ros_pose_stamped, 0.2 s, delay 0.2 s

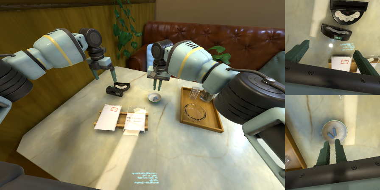R 651 -13 102, -1 0 -100, 10 99 0, 14. L 651 285 137, -2 -6 -100, -16 -99 6, 110. Base. Head 8 45. Camera 229 11 457, 70 10 -70, 14 -99 0
right_pose: {position: {x: 0.6509, y: -0.0135, z: 0.1025}, orientation: {x: -0.051, y: -0.999, z: 0.000, w: 0.004}}
right_gripper: {position: 0.0140}
left_pose: {position: {x: 0.6512, y: 0.2849, z: 0.1366}, orientation: {x: 0.996, y: -0.080, z: -0.009, w: 0.029}}
left_gripper: {position: 0.1100}
base: {forward: 0.0000, left: 0.0000, turn_left: 0.000}
head: {pan: 0.139, tilt: 0.782}

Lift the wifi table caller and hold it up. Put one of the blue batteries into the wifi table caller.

right_pose: {position: {x: 0.6591, y: -0.0061, z: 0.0664}, orientation: {x: -0.065, y: -0.998, z: 0.002, w: 0.000}}
left_pose: {position: {x: 0.6634, y: 0.2707, z: 0.1028}, orientation: {x: 0.996, y: -0.091, z: 0.003, w: 0.004}}
base: {forward: 0.0001, left: -0.0001, turn_left: 0.000}
